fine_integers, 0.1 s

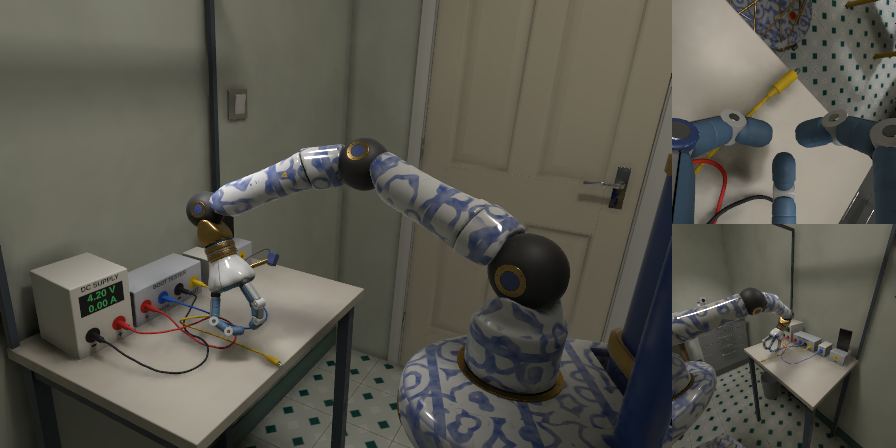R 513 -117 60, -44 32 -84, 16 95 28, 20, tips 0 -18 133, 16 9 133, -16 9 133. Base. Camera 288 668 564, 8 -94 -33, -99 -11 5
51251,-11745,5976,-1272,-26228,-4300,2034,0,-1813,13279,1562,902,13251,-1591,914,13282,0,0,0

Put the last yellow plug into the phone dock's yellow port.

50939,-11691,5753,-1311,-26118,-4494,2066,0,-1883,13218,1499,824,13215,-1611,983,13288,-9,5,-1
